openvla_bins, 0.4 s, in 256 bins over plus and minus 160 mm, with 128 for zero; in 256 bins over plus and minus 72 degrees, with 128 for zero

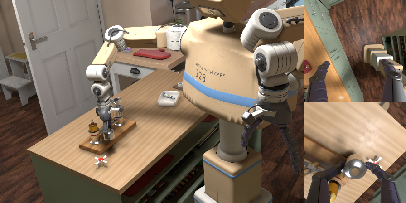R -201 149 1740, 10 88 46, -6 47 -88, 46, tips 0 -32 146, 0 31 146. L 273 123 873, 8 89 44, -59 -31 75, 126, tips 0 75 146, 0 -74 147. Base. Camera 1015, -10 -89 -45

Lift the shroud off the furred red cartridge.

148 181 141 127 124 126 63 128 128 128 128 128 128 128 128 128 128 128 128 255 128 128 128 128 128 128 128 128 128
